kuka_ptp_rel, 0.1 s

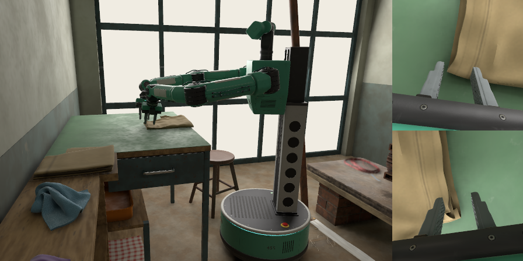R joints 86 6 -94 38 110 -75 -84, 793 -27 848, -2 34 -94, 93 36 11, 40. L joints 81 29 -86 79 -96 67 -21, 729 97 849, 21 -29 -93, -93 -35 -10, 40. Torso joints 554. Base. Camera 331 1747 1225, 7 -97 -25, -100 -8 1

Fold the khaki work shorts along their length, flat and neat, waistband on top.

R: PTP_REL {A1 0.21, A2 0.87, A3 0.37, A4 1.66, A5 -0.41, A6 1.25, A7 0.39}
L: PTP_REL {A1 0.44, A2 0.18, A3 -0.07, A4 0.46, A5 -0.89, A6 -0.24, A7 0.36}
